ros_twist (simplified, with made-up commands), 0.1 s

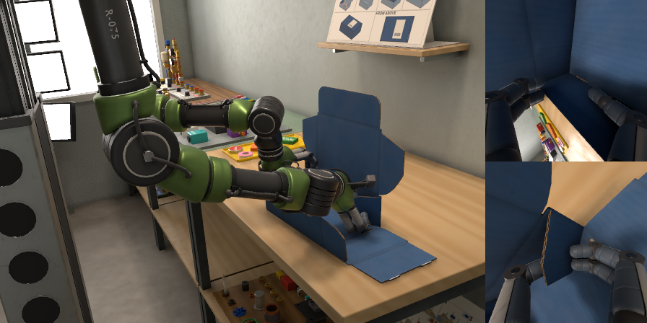R 565 -92 821, 63 20 -75, -35 -79 -50, 0, tips 0 -4 131, 12 13 122, -12 14 126. L 503 84 859, 69 29 -66, -67 -8 -74, 64, tips 0 42 139, 12 -39 140, -12 -40 140. Base. Camera 42 -903 1301, 28 90 -33, 94 -32 -9

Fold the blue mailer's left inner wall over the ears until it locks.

right_twist: {linear: {x: 0.000, y: 0.000, z: 0.000}, angular: {x: 0.00, y: 0.00, z: 0.00}}
right_gripper: {position: 0.000}
right_thumb: {thumb_x: 0.000, thumb_y: 0.000, thumb_z: 0.000}
right_index: {index_x: 0.000, index_y: 0.000, index_z: 0.000}
right_middle: {middle_x: 0.000, middle_y: 0.000, middle_z: 0.000}
left_twist: {linear: {x: 0.000, y: 0.000, z: 0.000}, angular: {x: 0.00, y: 0.00, z: 0.00}}
left_gripper: {position: 0.063}
left_thumb: {thumb_x: 0.000, thumb_y: 0.000, thumb_z: 0.000}
left_index: {index_x: 0.000, index_y: 0.000, index_z: 0.000}
left_middle: {middle_x: 0.000, middle_y: 0.000, middle_z: 0.000}
cmd_vel: {linear: {x: 0.000, y: 0.000}, angular: {z: 0.00}}
